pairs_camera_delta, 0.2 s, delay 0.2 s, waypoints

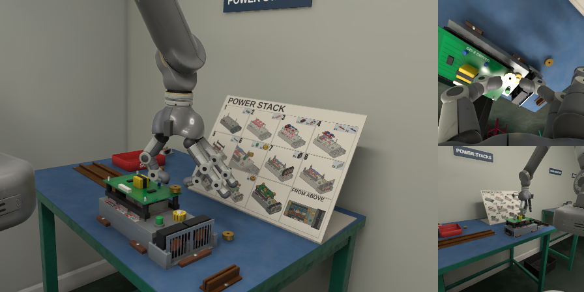R -96 84 787, -6 97 23, 97 12 -23, 31, tips 0 -28 158, 30 123 158, 0 26 160, -30 119 162. Base. Camera 391, 6 -97 -24

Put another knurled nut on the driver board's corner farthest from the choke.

position x=+41 y=-5 z=-12 rotation rx=+2.1 ry=-33.2 rz=-8.2 grip=+4 thumb thumb_x=+0 thumb_y=-2 thumb_z=+0 index index_x=+0 index_y=+1 index_z=-1 middle middle_x=+0 middle_y=+2 middle_z=+0 ring ring_x=+0 ring_y=+5 ring_z=-5 | base forward=+0 left=+0 turn_left=+0.0
